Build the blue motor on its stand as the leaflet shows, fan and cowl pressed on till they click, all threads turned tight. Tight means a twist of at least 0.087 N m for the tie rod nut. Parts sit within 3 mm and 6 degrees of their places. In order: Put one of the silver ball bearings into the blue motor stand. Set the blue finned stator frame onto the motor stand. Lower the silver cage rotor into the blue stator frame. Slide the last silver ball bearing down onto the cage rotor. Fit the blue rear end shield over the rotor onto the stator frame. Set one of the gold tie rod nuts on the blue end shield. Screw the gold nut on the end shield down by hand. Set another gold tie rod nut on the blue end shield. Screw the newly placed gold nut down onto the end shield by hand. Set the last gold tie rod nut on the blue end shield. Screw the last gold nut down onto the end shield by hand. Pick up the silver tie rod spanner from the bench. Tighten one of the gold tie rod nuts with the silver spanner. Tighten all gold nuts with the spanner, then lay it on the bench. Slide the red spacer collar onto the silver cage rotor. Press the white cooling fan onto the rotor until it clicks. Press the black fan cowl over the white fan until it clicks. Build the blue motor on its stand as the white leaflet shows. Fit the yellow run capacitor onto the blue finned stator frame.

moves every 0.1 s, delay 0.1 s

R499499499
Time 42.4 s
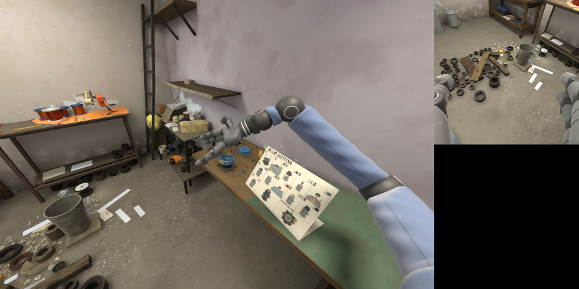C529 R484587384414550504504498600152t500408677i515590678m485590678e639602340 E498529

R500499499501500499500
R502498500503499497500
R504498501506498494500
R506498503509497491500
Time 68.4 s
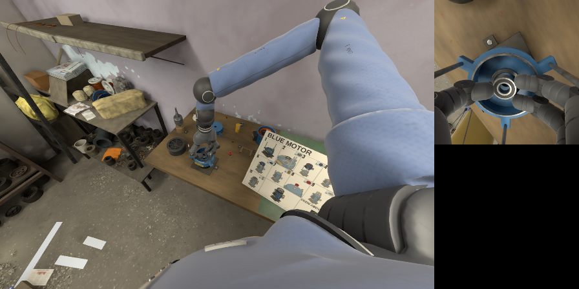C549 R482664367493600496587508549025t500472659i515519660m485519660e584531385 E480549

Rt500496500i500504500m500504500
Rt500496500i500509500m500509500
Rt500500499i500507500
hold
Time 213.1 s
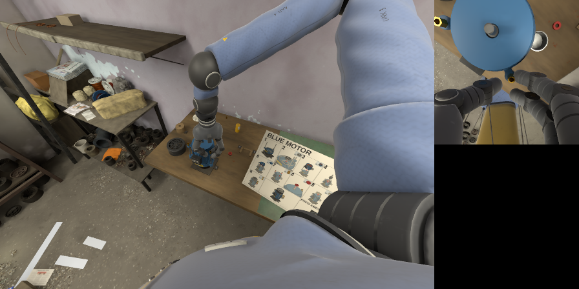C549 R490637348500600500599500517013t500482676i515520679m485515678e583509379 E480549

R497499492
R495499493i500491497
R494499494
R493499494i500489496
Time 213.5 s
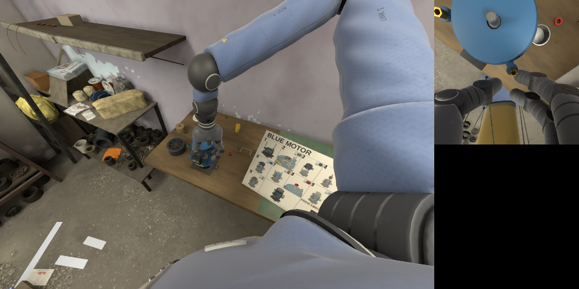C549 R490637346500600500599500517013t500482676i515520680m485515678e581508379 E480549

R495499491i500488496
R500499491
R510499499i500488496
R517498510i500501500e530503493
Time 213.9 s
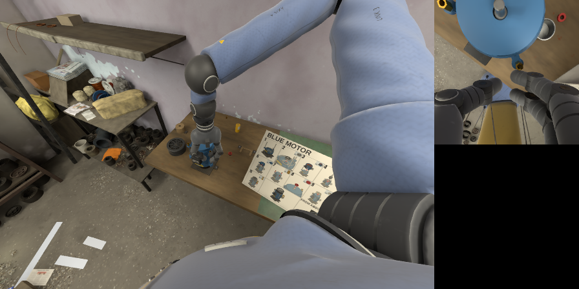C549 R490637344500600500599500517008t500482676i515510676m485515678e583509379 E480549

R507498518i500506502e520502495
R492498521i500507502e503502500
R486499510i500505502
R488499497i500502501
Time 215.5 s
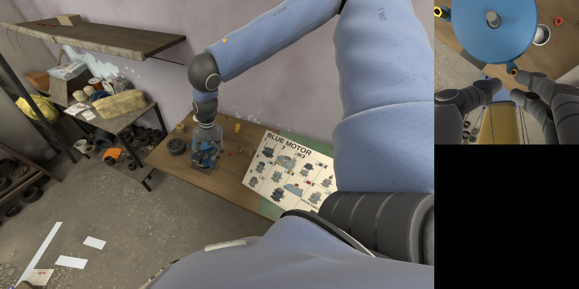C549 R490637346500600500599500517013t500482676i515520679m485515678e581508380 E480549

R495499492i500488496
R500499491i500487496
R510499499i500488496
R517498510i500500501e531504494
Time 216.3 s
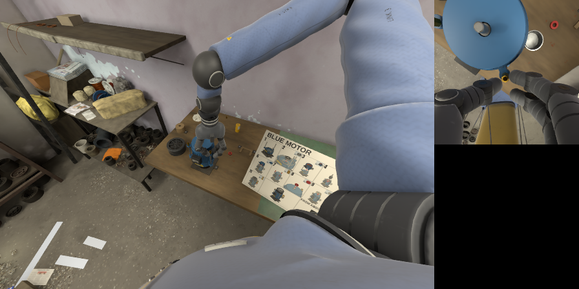C549 R491637352500600500599500517011t500482676i515515678m485516678e585509379 E480549

Ri500501500
hold
hold
hold
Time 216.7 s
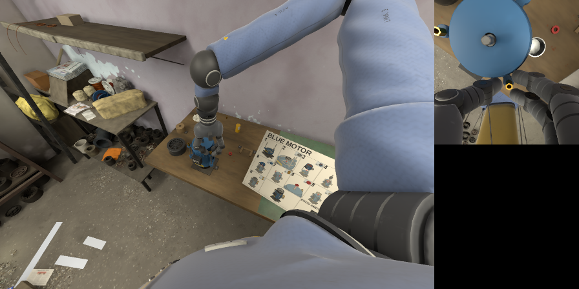C549 R491637352500600500599500517011t500482676i515516678m485516678e586509379 E480549

R495499495
R492499492
R494499493
Ri500498500
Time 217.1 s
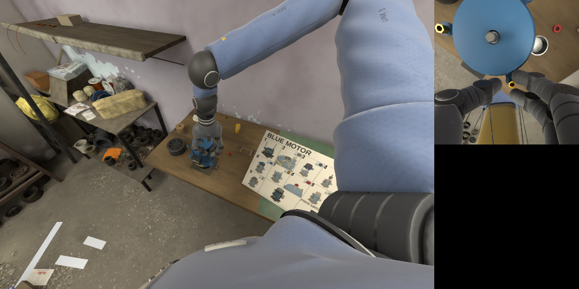C549 R489637351500600500599500517013t500482676i515519679m485515678e583509379 E480549

R502499495
R504499494i500495499
R503499493i500494499
R502499492i500494498
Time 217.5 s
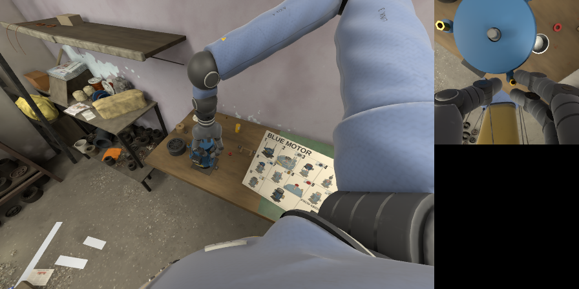C549 R490637350500600500599500517013t500482676i515519679m485516678e583509379 E480549

R500499492i500493498
R499499492
R497499493i500492497
R495499493i500491497
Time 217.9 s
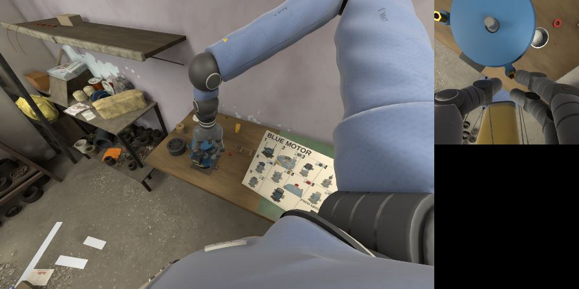C549 R490637347500600500599500517013t500482676i515520679m485516678e582509379 E480549

R494499494i500490497
R493499495i500489496
R495499492i500488496
R500499491i500487495
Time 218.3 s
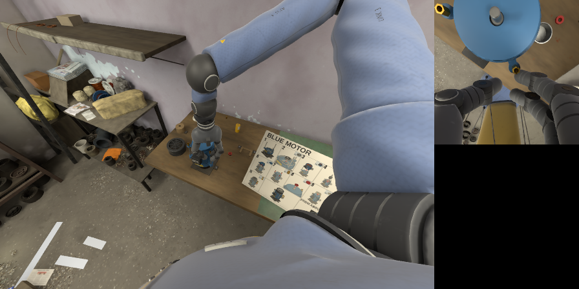C549 R489637345501600500599499516014t500482676i515521680m485516678e580509380 E480549

R510499499i500488495
R517499510i500500501e530503493
R507499519i500506503
R492498521i500508503
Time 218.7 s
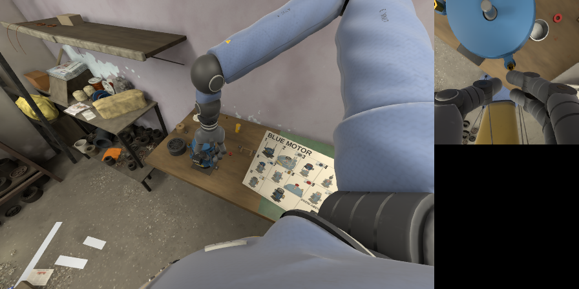C549 R494637347500600500599500517008t500482676i515510676m485516678e587509378 E480549

R486498510
R488499497
R493499493i500501500
R499499495
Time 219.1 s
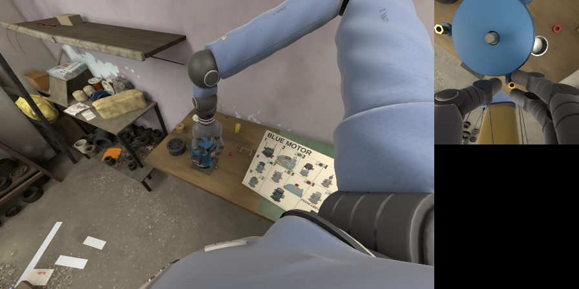C549 R489637351500600500599500517013t500482676i515519679m485516678e583509379 E480549

R503499495i500496499
R504499494i500495499
R503499493
R501499492i500495499
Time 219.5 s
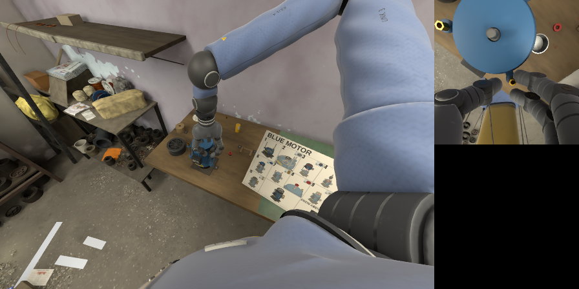C549 R490637350500600500599500517013t500482676i515519679m485516678e584509379 E480549

R500499491i500494498
R499499492
R497499493i500492497
R495499493
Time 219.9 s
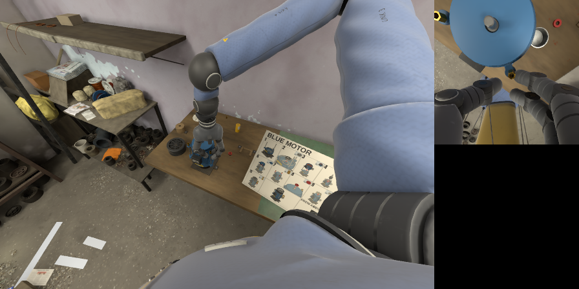C549 R490637347500600500599500517013t500482676i515520679m485516678e583509379 E480549

R494498494i500491497
R493498494i500489496
R495499491i500488496e498498500
R500499490i500487495
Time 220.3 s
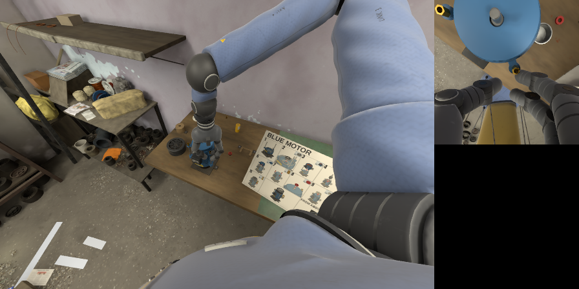C549 R489637345500600500599500516014t500482676i515521679m485516678e580508380 E480549

R510499499i500488496
R518499510i500499500
R508498519i500505502
R492498521i500507503
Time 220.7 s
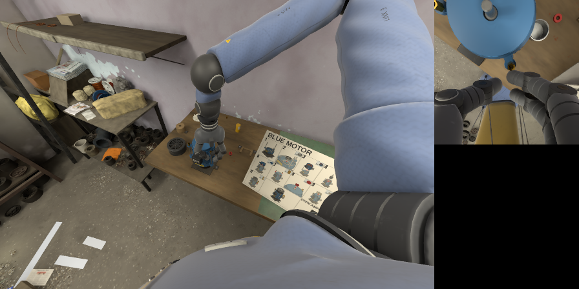C549 R494637347500600500599500517008t500482676i515510676m485516678e588509378 E480549

R485499510
R487499497
R493499493i500501500
R499499495e501498499
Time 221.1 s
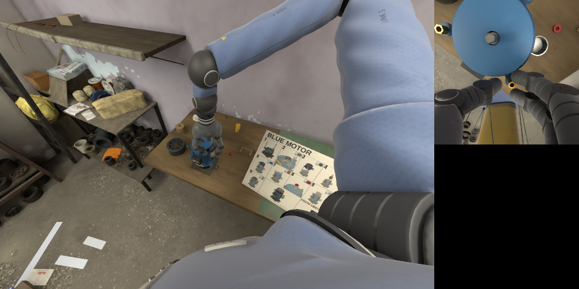C549 R489637351500600500599500517013t500482676i515519679m485516678e583509379 E480549

R503499495e504499498
R504499494i500496499
R503499492i500495498
R502499492
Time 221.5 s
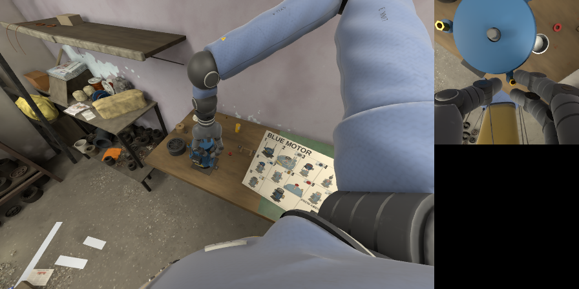C549 R490637350500600500599500517013t500482676i515519679m485516678e583508379 E480549

R500499492i500494498
R498499492i500493498
R497499492
R496498493i500491497
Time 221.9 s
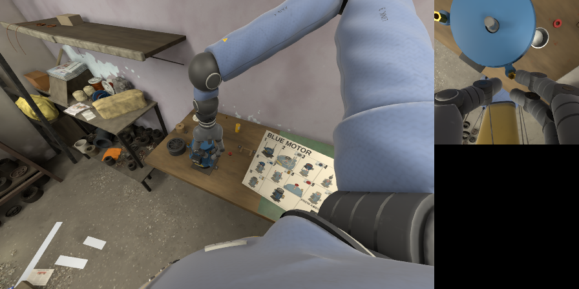C549 R490637347500600500599500517013t500482676i515520679m485516678e582508379 E480549

R494498494i500490497
R493499495i500489497
R496499492i500488496
R500499490i500487495
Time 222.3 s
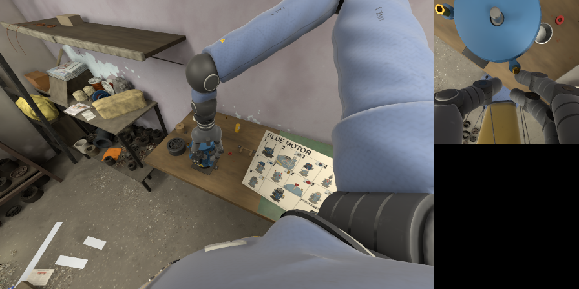C549 R489637345500600500599500516014t500482676i515521680m485516678e580508380 E480549

R510499498i500488495
R517499510i500499500
R507498519i500505502e521503496
R493498522i500507503
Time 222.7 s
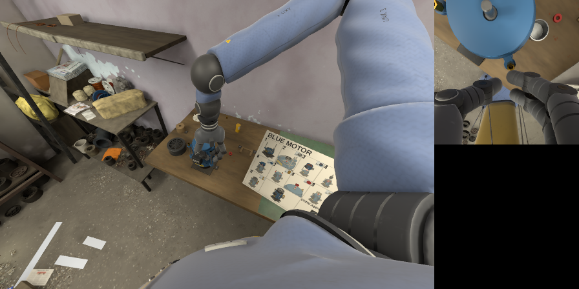C549 R494637347500600500599500517008t500482676i515510676m485516678e587509378 E480549

R489499514i500505502
hold
hold
hold
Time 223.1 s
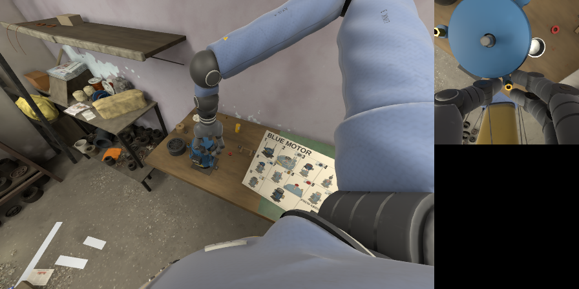C549 R491637352500600500599500517011t500482676i515516678m485516678e586509379 E480549

hold
hold
R496498494
R493498490501500500500
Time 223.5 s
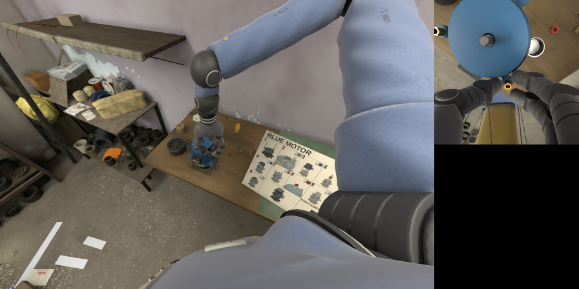C549 R491637352500600500599500517011t500482676i515516678m485516678e585509379 E480549

R494499492
hold
R501499496i500496499
R503499494i500495498
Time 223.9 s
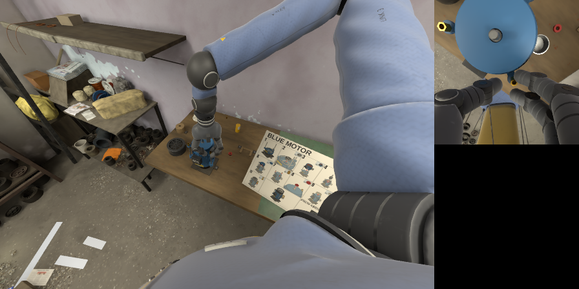C549 R489637350500600501599500517013t500482676i515520679m485516678e583509379 E480549

R503499493i500494498
R502499492
R500499492i500493498
R498499493
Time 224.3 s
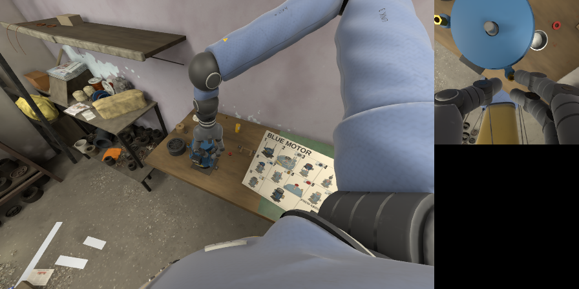C549 R491637348500600501599500517013t500482676i515519679m485516678e583509379 E480549

R497499493i500492498
R496499494
R494499495i500491497
R493499495i500490497
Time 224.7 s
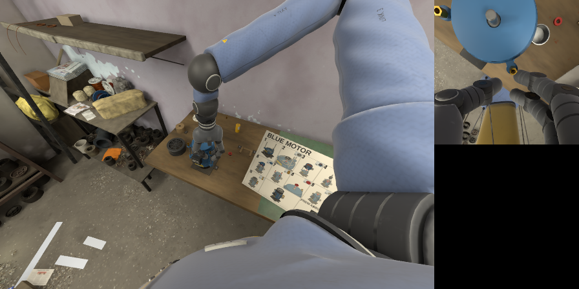C549 R490637346500600501599500517013t500482676i515519679m485516678e581509380 E480549

R496499492
R500498490i500488496e505499499
R510498499e519502496
R517499510i500502500e531505494
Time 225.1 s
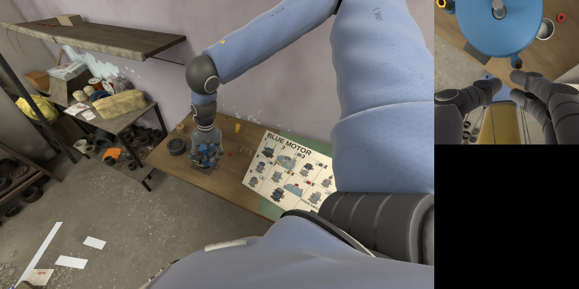C549 R490637343500600501599500517008t500482676i515510676m485516678e582508379 E480549

R507499519i500506502e521504496
R492498521i500506502
R485498510
R488499497i500502501
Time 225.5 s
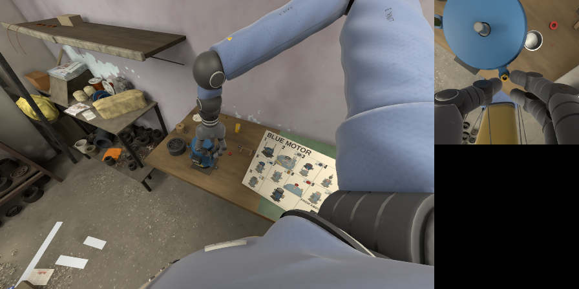C549 R491637351500600500599500517010t500482676i515515678m485516678e584509379 E480549

R494499493
hold
R502499495i500497499
R504500493i500496499
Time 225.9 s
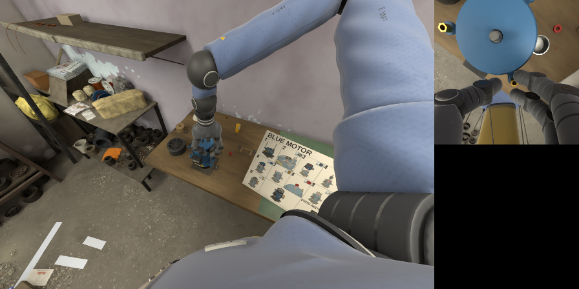C549 R489637350500600501599500517013t500482676i515519679m485516678e583508379 E480549

R503500492
R502499492i500495498
R500498493i500494498
R498499493
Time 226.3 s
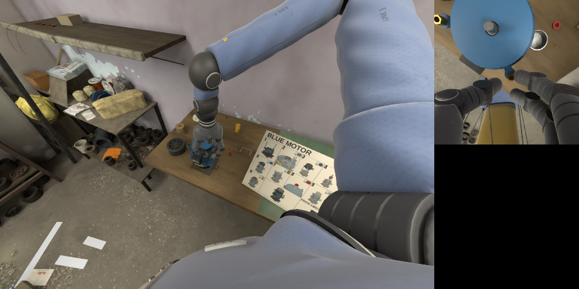C549 R491637348500600501599500517013t500482676i515519679m485516678e583508379 E480549

R497499493i500493497
R496499493
R494499494i500492497
R493498494i500491497
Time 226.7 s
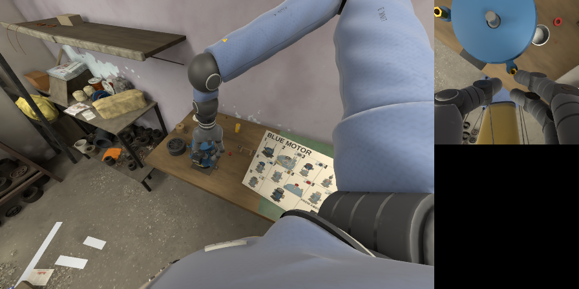C549 R490637346500600501599500517013t500482676i515520679m485516678e581508379 E480549

R496498492i500490497
R500499491i500489497
R510499499i500492497
R517499510i500501500e531504494
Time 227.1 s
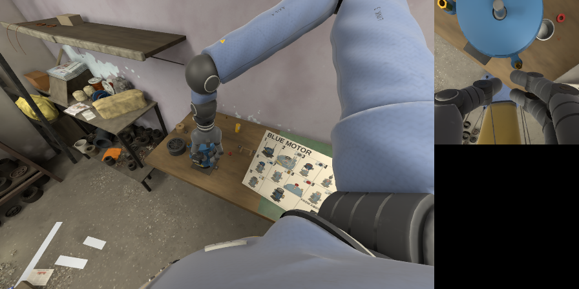C549 R490637344500600501599500517009t500482676i515511676m485516678e583509379 E480549

R508499518i500505502e521504496
R492498521i500506502e504502500
R485499510
R487499497i500502501
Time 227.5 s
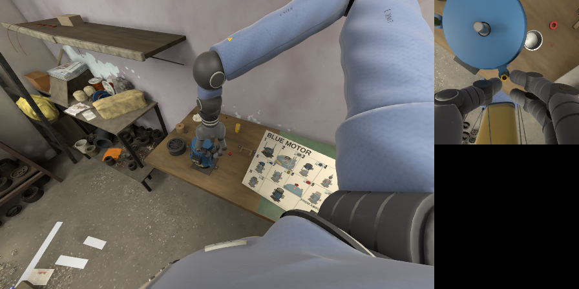C549 R490637352500600500599500517011t500482676i515515677m485516678e584509379 E480549

R494498493
R500498495
R503499495i500497499
R504499493i500496499
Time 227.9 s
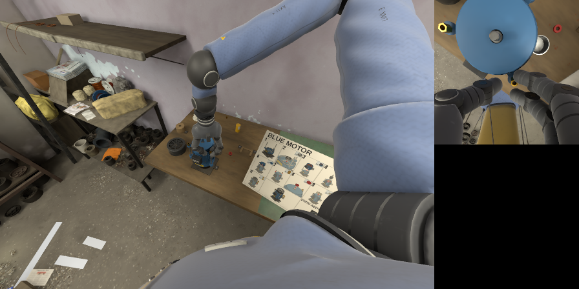C549 R489637350500600501599500517013t500482676i515519679m485516678e584508379 E480549

R503499492
R501499492i500495498
R500499493i500494498
R499499493
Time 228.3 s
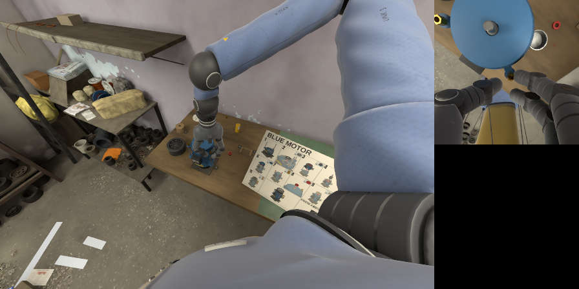C549 R490637348500600501599500517013t500482676i515519679m485516678e583509379 E480549

R497499493i500493498
R495499493
R494499494i500492497
R493498494i500491497
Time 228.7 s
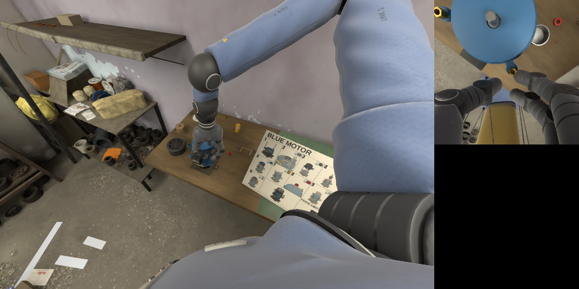C549 R490637346500600501599500517013t500482676i515520679m485516678e581508379 E480549

R496498491i500490496
R500499490i500489496
R510499499i500492497e519502497
R518499510i500502501e531503494
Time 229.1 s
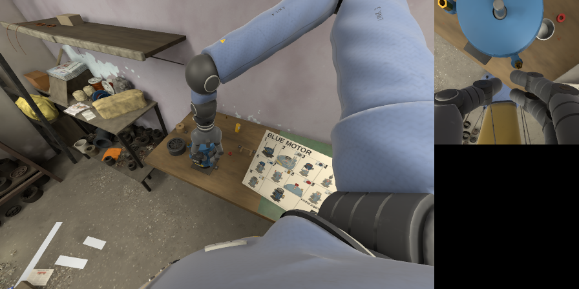C549 R490637343500600501599500517009t500482676i515511676m485516678e583508379 E480549

R508499519i500505502e522504496
R493499522i500506502
R489498514
R493498504
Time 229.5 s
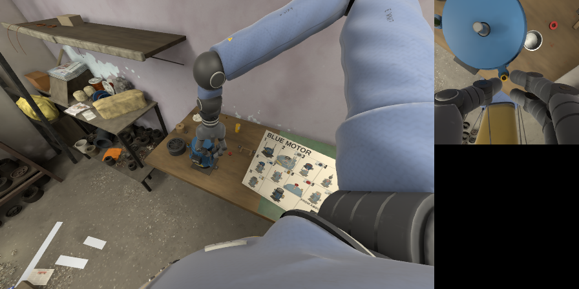C549 R491637352500600500599500517011t500482676i515515677m485516678e585509379 E480549

hold
hold
R501499498
hold
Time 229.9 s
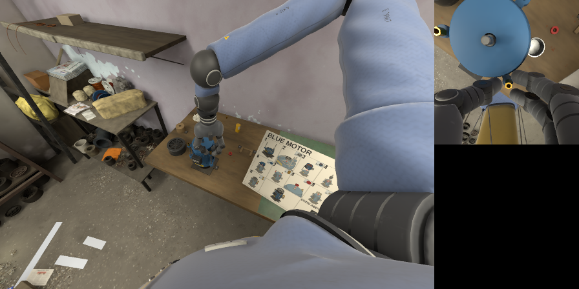C549 R491637352500600501599500517011t500482676i515516678m485516678e586509379 E480549

R497499496
R493499492500499500500
R492500492
hold
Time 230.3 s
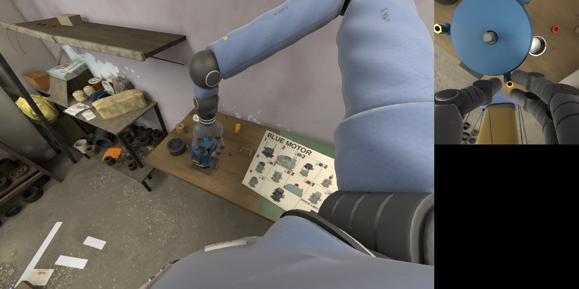C549 R489637351500600501598500518012t500482676i515518678m485516678e583509379 E480549

R500499496i500497500
R503499494i500496499
R503499493i500495499
R502499492i500494499
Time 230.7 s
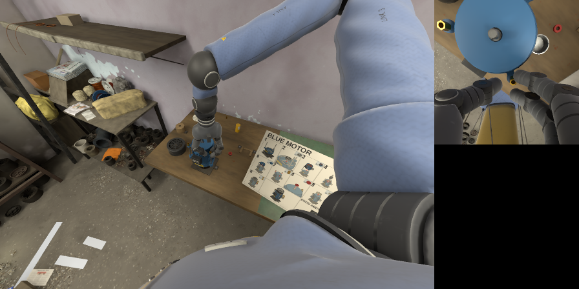C549 R490637349500600501598500518013t500482676i515520679m485516678e584509379 E480549

R500499492
R499499493i500492498
R497499494
R496499494i500491497
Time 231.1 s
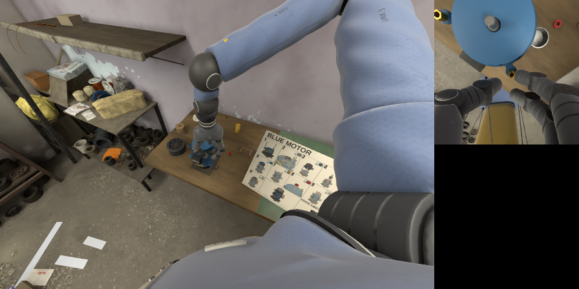C549 R490637347500600501598500518013t500482676i515520679m485516678e583509379 E480549

R495499494i500490497
R493499495i500489496
R494498493
R497498490i500487495
